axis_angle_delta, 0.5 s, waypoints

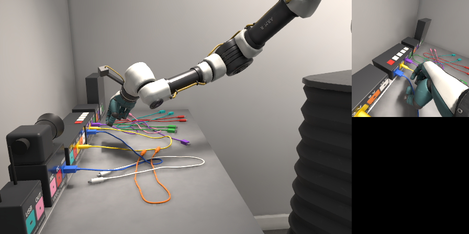R 349 -682 859, 40 -18 -90, -37 -93 2, 11, tips 18 29 106, 17 66 108, 6 43 74, -10 40 66, -22 39 59. Base. Camera 707 177 1132, -58 -77 -26, -80 60 0

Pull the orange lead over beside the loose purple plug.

position: 0.3 14.8 0.0; rotation: 0.04 0.17 0.98 30.7; gripper: 1.2; thumb: 0.0 0.0 0.0; index: 0.0 0.0 0.0; middle: 0.0 0.0 0.0; ring: 0.0 0.0 0.0; little: 0.1 0.0 0.0
